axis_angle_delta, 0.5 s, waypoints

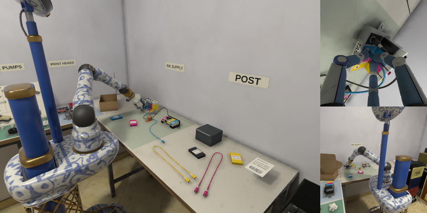R 629 339 62, 73 1 -69, 69 -1 73, 10, tips 0 -21 147, 8 4 144, -8 4 144. Base. Camera -145 -893 602, 57 74 -36, 79 -61 0

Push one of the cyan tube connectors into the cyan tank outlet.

position: -0.1 0.0 -0.6; rotation: -0.01 1.00 0.00 9.7; gripper: 0.0; thumb: 0.0 0.0 0.0; index: -1.4 -0.1 -0.7; middle: 1.4 -0.2 -0.7
base: 0.0 0.0 0.0
